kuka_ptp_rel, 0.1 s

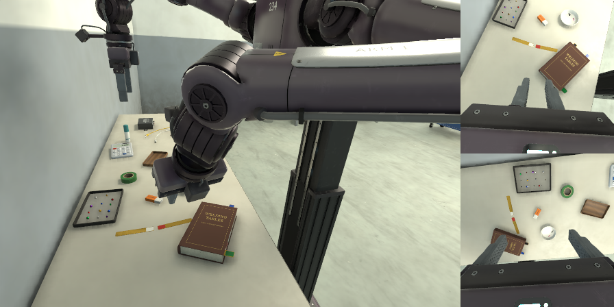R joints 114 35 -108 100 -83 19 153, 487 -154 389, 0 0 -100, 0 -100 0, 110. L joints 5 80 -21 128 -57 4 50, 365 201 262, 14 -54 -83, -97 -25 1, 28. Torso joints 893. Base. Camera 389 594 541, -26 -86 -43, -96 27 5

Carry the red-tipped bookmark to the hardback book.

R: PTP_REL {A1 0.00, A2 0.05, A3 -0.01, A4 0.03, A5 0.01, A6 -0.01, A7 -0.02}
L: PTP_REL {A1 2.88, A2 -5.94, A3 -4.68, A4 -1.55, A5 -2.15, A6 -6.19, A7 -9.76}
